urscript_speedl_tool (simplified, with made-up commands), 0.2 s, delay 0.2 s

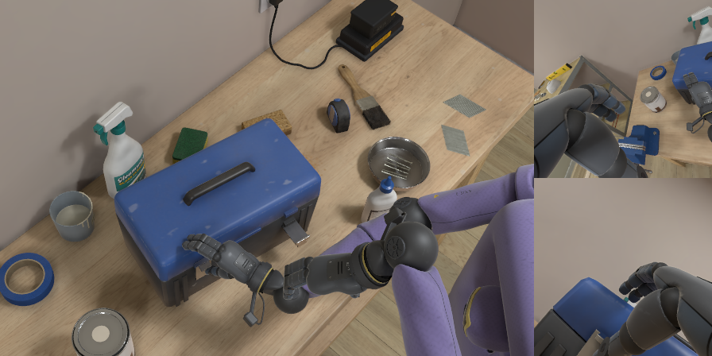R -53 1335 709, -73 53 42, -46 -85 27, 74, tips 18 -4 106, 26 86 107, 7 86 107. L 147 1015 489, 0 100 0, 100 0 -5, 83, tips 17 11 104, 26 -92 107, 7 -92 107. Camera 1531, 5 82 56, 100 -6 0

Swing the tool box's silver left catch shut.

right: speedl(in_tool([0.000, 0.000, 0.000, 0.00, 0.00, 0.00]), a=5)
right: rq_move(98)
right: set_thumb([0.001, 0.021, 0.002])
right: set_index([0.000, -0.017, 0.000])
right: set_middle([0.000, -0.012, 0.000])
left: speedl(in_tool([0.000, 0.000, 0.000, 0.00, 0.00, 0.00]), a=5)
left: rq_move(0)
left: set_thumb([0.000, 0.000, 0.000])
left: set_index([0.000, 0.000, 0.000])
left: set_middle([0.000, 0.000, 0.000])
